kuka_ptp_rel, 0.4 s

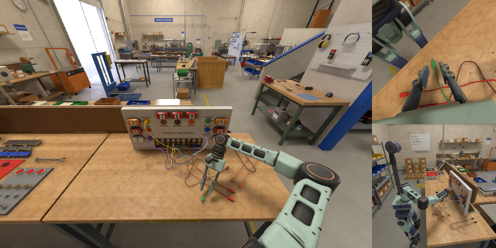R joints 59 90 82 106 -58 90 -103, 369 25 62, -49 31 -82, 54 84 0, 34. Torso joints 431. Base. Head 0 34. Camera 9 135 726, 83 0 -56, 0 -100 0

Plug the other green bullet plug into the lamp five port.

PTP_REL {A1 0.32, A2 2.59, A3 -2.50, A4 1.71, A5 -3.28, A6 -2.04, A7 0.34}
SET_torso({t1 1.5})
